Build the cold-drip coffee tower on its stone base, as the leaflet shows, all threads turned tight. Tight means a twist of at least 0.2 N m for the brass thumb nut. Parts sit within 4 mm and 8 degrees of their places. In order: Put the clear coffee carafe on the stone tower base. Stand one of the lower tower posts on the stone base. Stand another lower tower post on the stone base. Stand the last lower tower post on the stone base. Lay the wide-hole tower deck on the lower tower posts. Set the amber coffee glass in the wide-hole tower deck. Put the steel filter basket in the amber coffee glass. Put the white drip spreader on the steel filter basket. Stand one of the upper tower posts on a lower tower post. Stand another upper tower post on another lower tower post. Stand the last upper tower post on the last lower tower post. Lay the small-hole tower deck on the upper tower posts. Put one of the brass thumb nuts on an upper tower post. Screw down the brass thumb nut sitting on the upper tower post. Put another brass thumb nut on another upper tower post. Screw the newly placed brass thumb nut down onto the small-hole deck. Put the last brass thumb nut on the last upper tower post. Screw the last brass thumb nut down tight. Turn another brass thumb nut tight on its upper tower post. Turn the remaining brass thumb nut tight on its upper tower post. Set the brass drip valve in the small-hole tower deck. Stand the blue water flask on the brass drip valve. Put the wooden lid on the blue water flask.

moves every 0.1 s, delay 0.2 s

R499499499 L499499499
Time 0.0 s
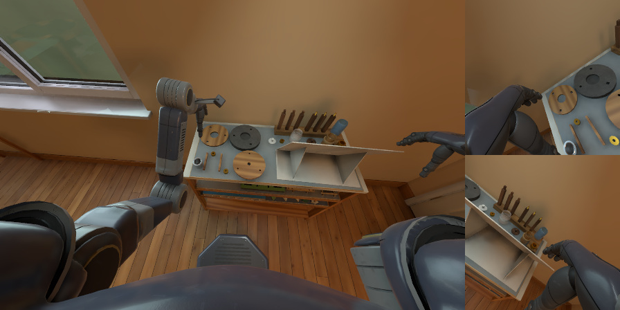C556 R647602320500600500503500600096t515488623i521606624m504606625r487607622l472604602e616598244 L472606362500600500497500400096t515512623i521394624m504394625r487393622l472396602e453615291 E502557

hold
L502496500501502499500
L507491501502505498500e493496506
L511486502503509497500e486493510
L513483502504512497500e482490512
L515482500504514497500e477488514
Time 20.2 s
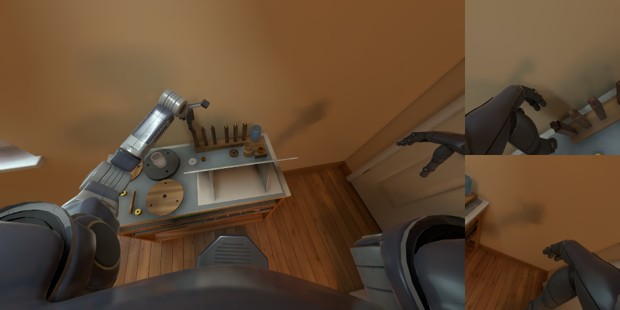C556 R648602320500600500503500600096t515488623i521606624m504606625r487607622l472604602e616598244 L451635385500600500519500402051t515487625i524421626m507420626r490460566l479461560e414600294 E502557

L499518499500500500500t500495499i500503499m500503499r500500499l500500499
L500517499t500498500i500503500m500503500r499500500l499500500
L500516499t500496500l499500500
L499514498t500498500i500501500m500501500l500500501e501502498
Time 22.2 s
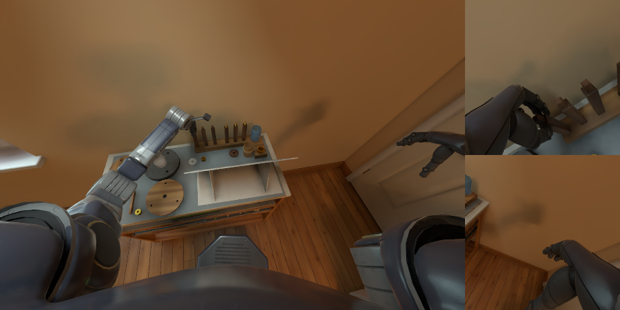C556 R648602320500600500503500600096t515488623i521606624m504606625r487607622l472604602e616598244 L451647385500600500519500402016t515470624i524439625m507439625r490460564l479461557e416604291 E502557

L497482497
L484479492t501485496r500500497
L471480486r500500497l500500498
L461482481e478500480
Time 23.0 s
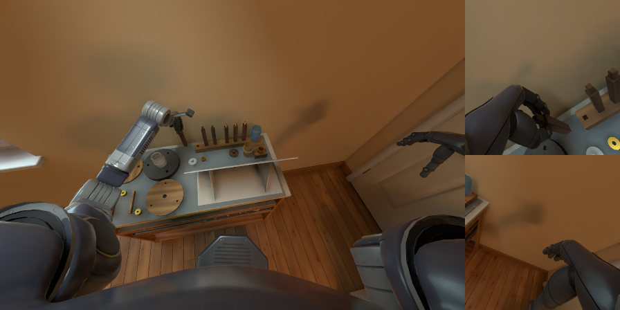C556 R648602320500600500503500600096t515488623i521606624m504606625r487607622l472604602e616598244 L433634376500600501519500402015t515470624i524440625m506440625r490460558l479460553e405604279 E502557

L454482478500499500500e483495477
L454482478e485495478
L454483477r499499499l500499499e487495479
L454486477e488495479
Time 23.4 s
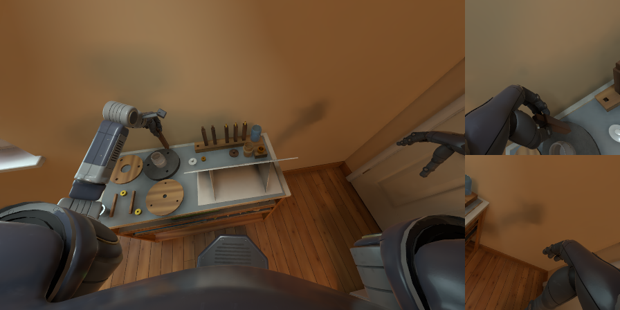C556 R648602320500600500503500600096t515488623i521606624m504606625r487607622l472604602e616598244 L413626367500600501520501402015t515470624i524440625m506440625r490459557l478459551e397603268 E502557

L455493478e491497479
L463513482e499505480
L474533487e508513482
L486543493e513516487
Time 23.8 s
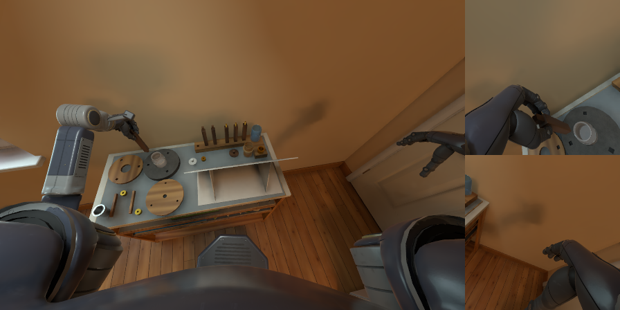C556 R648602320500600500503500600096t515488623i521606624m504606625r487607622l472604602e616598244 L393622357500600501520501402015t515470624i524440625m506440625r490458556l478458551e394603258 E502557

L496543497e515515492
L500534499e512511495
L500522499
L500511499
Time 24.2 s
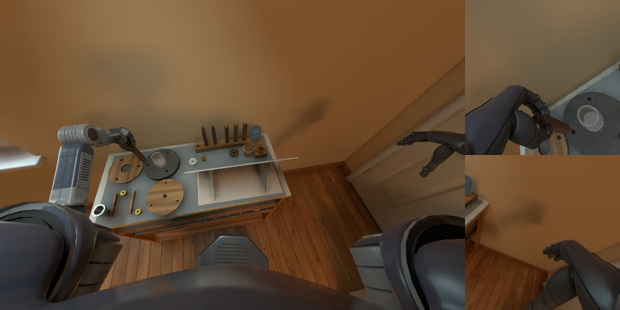C556 R648602320500600500503500600096t515488623i521606624m504606625r487607622l472604602e616598244 L388640355501600500520500402015t515470624i524440625m506440625r490458556l478458551e400609253 E502557

hold
L500499499
hold
hold
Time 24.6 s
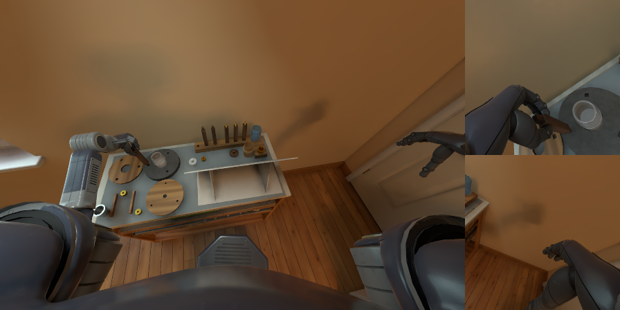C556 R648602320500600500503500600096t515488623i521606624m504606625r487607622l472604602e616598244 L388645355500600501520500402015t515470624i524440625m506440625r490458556l478458551e401610253 E502557

L500500499
L500501499
L500502499
L500503499
L500504499499500500500
L500505500
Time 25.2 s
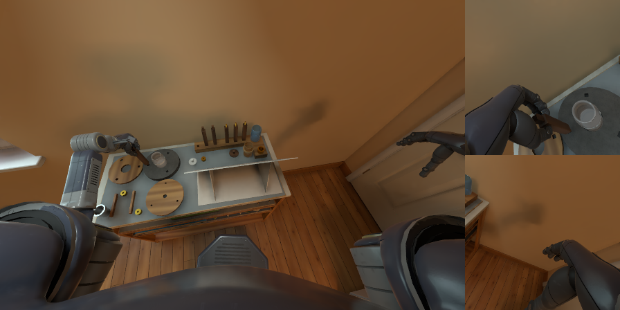C556 R648602320500600500503500600096t515488623i521606624m504606625r487607622l472604602e616598244 L388646355500600501520501402015t515470624i524440625m506440625r490458556l478458551e402611253 E502557

L500504501499500500500
L500504500
L499504499
L500504499
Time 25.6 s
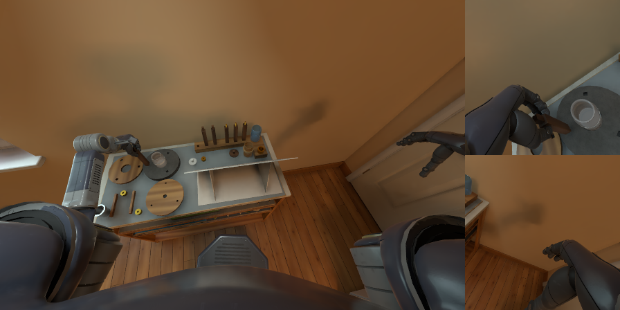C556 R648602320500600500503500600096t515488623i521606624m504606625r487607622l472604602e616598244 L388648355500600499520499402015t515470624i524440625m506440625r490458556l478458551e402611254 E502557

hold
hold
hold
Lt501492498i499504499m500503499
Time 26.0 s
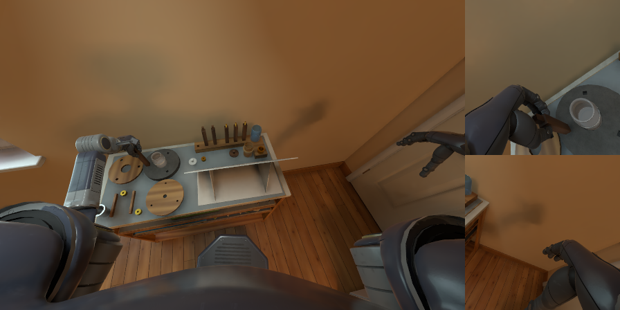C556 R648602320500600500503500600096t515488623i521606624m504606625r487607622l472604602e616598244 L388649355500600499520499402016t515470624i524440625m506439625r490458556l478458551e402611254 E502557

Lt501500500i500501500m500501500
Lt500502500i500498500m500498500
L499499499499500500500t500503500i500497500m500497500
Lt500503500i500496500m500496500
Lt500506500i500493500m500492500r500501502l500501501
L500500499t500504500i500494500r501503503l501503503
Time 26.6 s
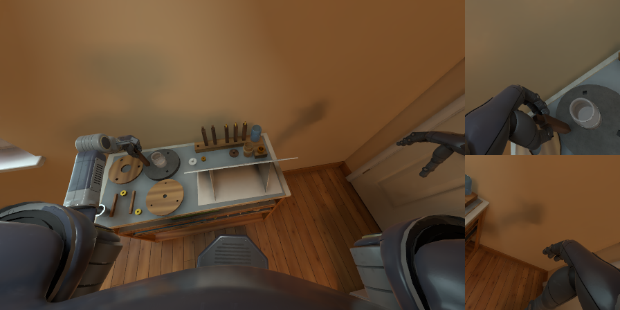C556 R648602320500600500503500600096t515488623i521606624m504606625r487607622l472604602e616598244 L388649355500600498520498402022t515473624i524437625m506436625r490458556l478458551e402611254 E502557

Li500495500r500501506l500501504
Lr500501504l501501503
Lr500500503l501500506
Lr500500502
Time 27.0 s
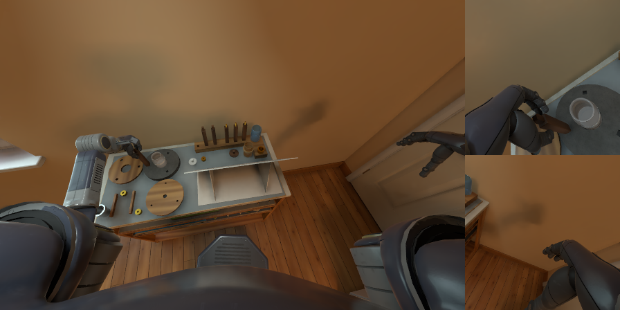C556 R648602320500600500503500600096t515488623i521606624m504606625r487607622l472604602e616598244 L388649355500600498520498402032t515477624i524430625m506430625r490460561l478460555e402611254 E502557

Lr500500502
L500491499r500500502
L500477499r500500502
L508470503r500500502
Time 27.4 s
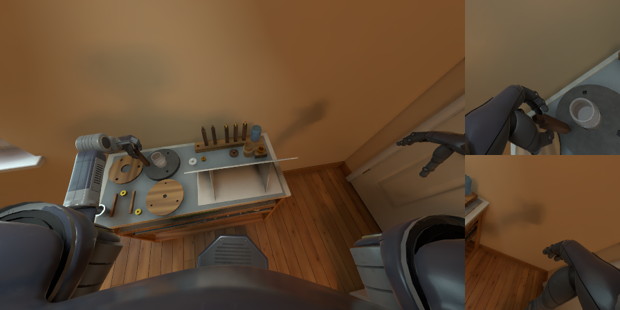C556 R648602320500600500503500600096t515488623i521606624m504606625r487607622l472604602e616598244 L388648355500600498520498402033t515477624i524430625m506430625r490460564l479461559e402610254 E502557

L523472509r500500502e493492512
L536479514e496493518
L545487518501500500500e502497522
L549492520e506498526
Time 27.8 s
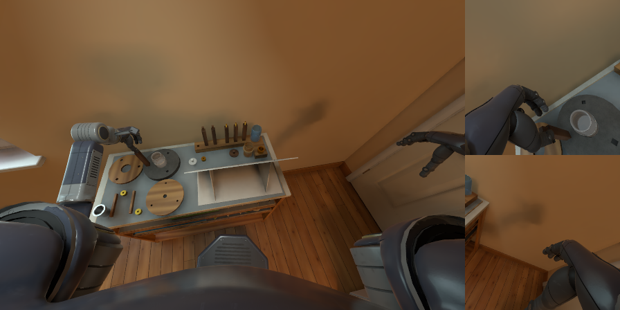C556 R648602320500600500503500600096t515488623i521606624m504606625r487607622l472604602e616598245 L398636359500600498520498402033t515477624i524430625m506430625r490460566l479460559e399607260 E502557

L550494520e507497529
L549494520e509495531
L549493520e511494532
L549493520e513492534
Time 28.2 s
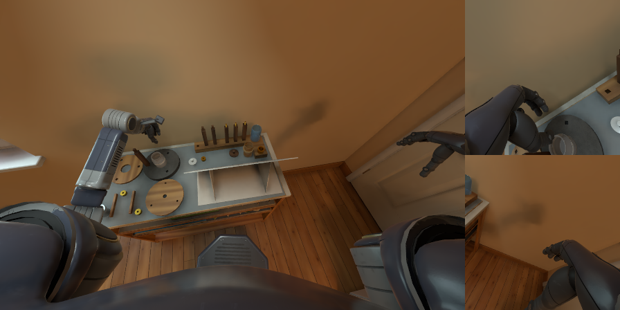C556 R648602320500600500503500600096t515488623i521606624m504606625r487607622l472604602e616598244 L420633369500600499520499402033t515477624i524430625m506430625r490460566l479460559e402606272 E502557

L549494520e515491534
L550494520501500500500e518490534
L549493520e521489534
L547493519e523488533
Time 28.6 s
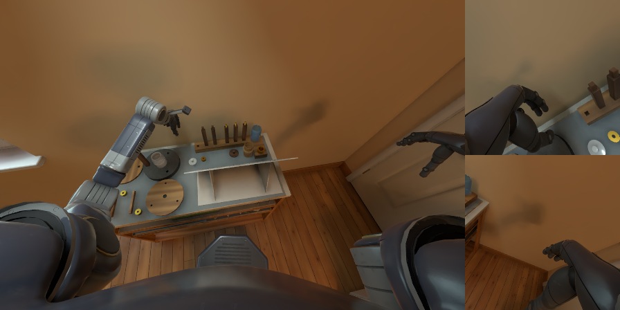C556 R648602320500600500503500600096t515488623i521606624m504606625r487607622l472604602e616598244 L442631378500600499520499402033t515477624i524430625m506430625r490460566l479460559e409602287 E502557

L544494518e524488530
L535498514e521491522
L521505508e514497511
L509507503e507500503
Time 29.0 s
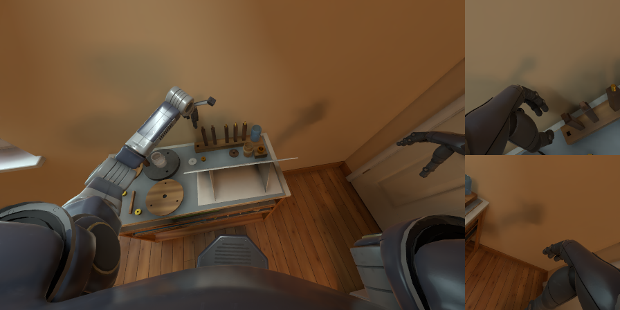C556 R648602320500600500503500600096t515488623i521606624m504606625r487607622l472604602e616598244 L461629386500600499520499402033t515477624i524430625m506430625r490460566l479460559e418597300 E502557

L502504500e502501500
hold
hold
hold
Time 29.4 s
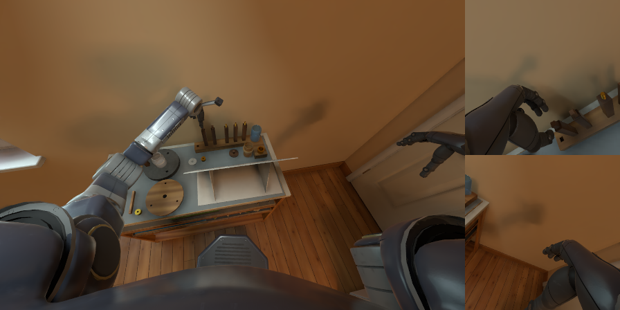C556 R648602320500600500503500600096t515488623i521606624m504606625r487607622l472604602e616598244 L464631388500600500520500402033t515477624i524430625m506430625r490460566l479460559e420597301 E502557

hold
hold
L498499499
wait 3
L499509498501501500500
L498518498
L498520498
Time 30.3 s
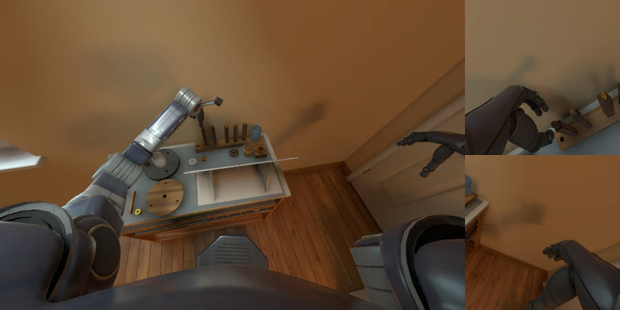C556 R648602320500600500503500600096t515488623i521606624m504606625r487607622l472604602e616598244 L464632388500600500519500402033t515477624i524430625m506430625r490460566l479460559e420597300 E502557

L499518499
L499519499
L499518499
L499516499
